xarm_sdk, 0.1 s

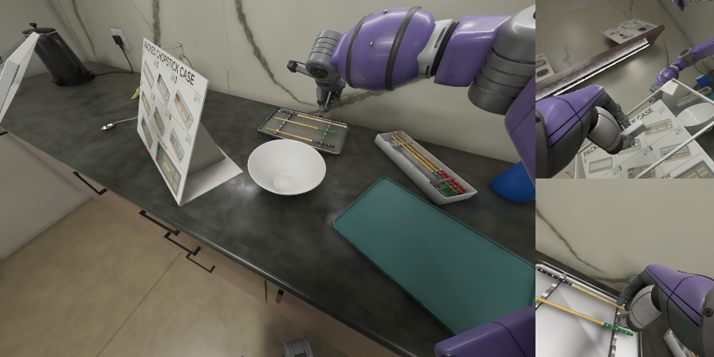R 678 -337 263, 9 -9 -99, 64 -76 13, 13, tips 15 33 125, 24 61 125, 6 60 125, -10 40 66. L 538 280 482, 24 -60 -76, -27 71 -65, 7, tips 15 -33 124, 20 -55 125, 4 -55 125, -12 -53 121. Base. Head -14 49. Camera 179 -19 557, 64 -16 -75, -25 -97 0
right.set_servo_cartesian([678.1, -337.0, 262.7, 172.7, -0.5, 40.2])
right.set_gripper_position(114)
right.move_thumb(14.6, 32.7, 124.7)
right.move_index(24.0, 60.7, 125.4)
right.move_middle(6.2, 60.5, 125.1)
right.move_ring(-9.9, 40.2, 65.9)
left.set_servo_cartesian([537.8, 280.3, 482.1, -139.5, 0.1, -158.9])
left.set_gripper_position(63)
left.move_thumb(15.1, -32.9, 124.2)
left.move_index(20.3, -55.2, 125.1)
left.move_middle(4.2, -54.7, 124.7)
left.move_ring(-12.2, -53.3, 121.2)
base.move(0.0, 0.0, 0.0)
head.move(-14.4, 48.7)

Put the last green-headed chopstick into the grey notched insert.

right.set_servo_cartesian([709.5, -306.5, 245.6, 173.8, -0.4, 46.7])
right.set_gripper_position(117)
right.move_thumb(13.8, 32.2, 124.8)
right.move_index(23.9, 60.1, 125.5)
right.move_middle(6.2, 60.8, 125.3)
right.move_ring(-9.9, 40.2, 65.2)
left.set_servo_cartesian([537.8, 280.5, 482.1, -139.5, 0.1, -158.9])
left.set_gripper_position(0)
left.move_thumb(14.2, -48.1, 119.2)
left.move_index(19.8, -45.2, 121.1)
left.move_middle(3.7, -51.6, 123.6)
left.move_ring(-12.3, -51.8, 120.0)
head.move(-14.3, 48.7)
